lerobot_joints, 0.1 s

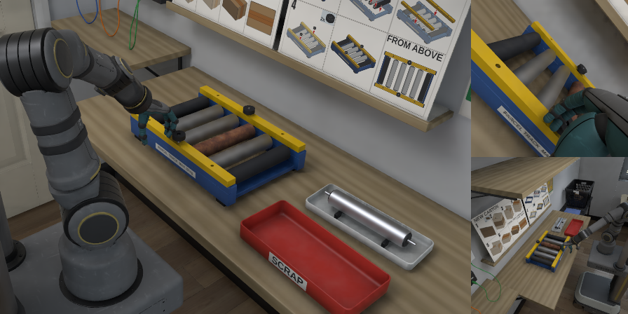R joints 21 -14 67 131 -27 32 69, 348 227 97, 0 0 -100, 100 -2 0, 49, tips 13 8 104, 18 70 106, 5 67 104. Torso joints 456. Base. Camera -259 -650 766, 58 59 -56, 74 -68 5
{"j1.pos": 21.5, "j2.pos": -14.4, "j3.pos": 66.8, "j4.pos": 131.3, "j5.pos": -27.2, "j6.pos": 31.7, "j7.pos": 69.4, "grip.pos": 60, "thumb_x.pos": 13.1, "thumb_y.pos": 7.6, "thumb_z.pos": 104.4, "index_x.pos": 17.8, "index_y.pos": 70.3, "index_z.pos": 105.7, "middle_x.pos": 5.1, "middle_y.pos": 67.2, "middle_z.pos": 104.1, "t1.pos": 455.6, "forward.pos": 0.0, "left.pos": 0.0, "turn_left.pos": 0.0}

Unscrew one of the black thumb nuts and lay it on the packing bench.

{"j1.pos": 13.8, "j2.pos": -18.6, "j3.pos": 55.7, "j4.pos": 136.0, "j5.pos": -21.4, "j6.pos": 29.6, "j7.pos": 62.2, "grip.pos": 59, "thumb_x.pos": 13.2, "thumb_y.pos": 8.2, "thumb_z.pos": 104.4, "index_x.pos": 17.8, "index_y.pos": 70.2, "index_z.pos": 105.9, "middle_x.pos": 4.5, "middle_y.pos": 64.7, "middle_z.pos": 103.9, "t1.pos": 455.5, "forward.pos": 0.2, "left.pos": 0.0, "turn_left.pos": 0.0}
